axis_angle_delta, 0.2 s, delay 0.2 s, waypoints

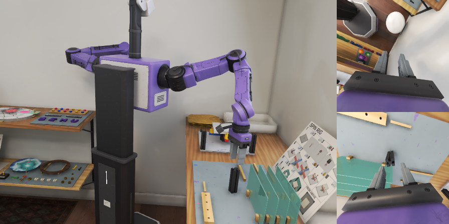R -61 -619 155, 1 0 -100, 62 79 0, 43. L 392 350 293, 0 0 -100, 71 71 0, 33. Base. Camera -1137 -930 666, 82 49 -29, 53 -85 5

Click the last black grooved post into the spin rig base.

right position: -0.9 -0.3 -1.3; rotation: -0.68 0.63 -0.38 0.6
left position: 0.1 0.1 0.0; rotation: -0.07 0.01 -1.00 0.7
base: 0.0 0.0 0.0
